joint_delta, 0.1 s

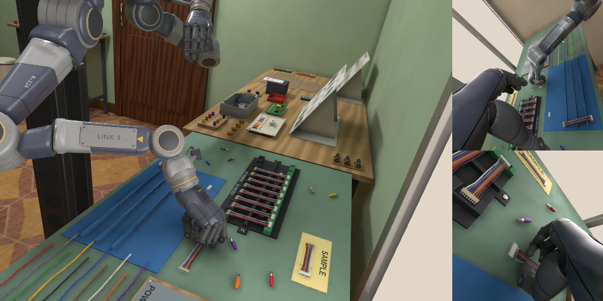R joints 92 49 -110 106 12 -64 42, 431 -366 -1, -5 -20 -98, 97 -25 0, 3, tips 18 34 106, 18 58 108, 7 45 62, -10 43 56, -22 42 51. L joints 41 67 -47 131 95 -85 4, 289 25 318, 5 -25 -97, -18 95 -26, 96, tips 15 12 123, 21 -106 124, 4 -106 125, -13 -107 122, -28 -104 102. Torso joints 582. Base. Camera 494 -889 490, -7 90 -44, 98 13 12

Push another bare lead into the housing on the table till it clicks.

R497499502500499498501497t500506497i501494497m500500500r500500500l501499501 B500500500
